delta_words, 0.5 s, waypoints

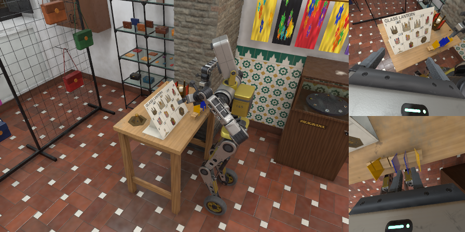R 240 1061 1765, 0 100 0, 53 0 85, 24. L 79 816 1271, -41 63 66, 88 9 46, 110. Base. Camera 1223, 0 59 81, 100 1 0

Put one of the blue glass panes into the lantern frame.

R left 1 down 50 away 1 B500500500
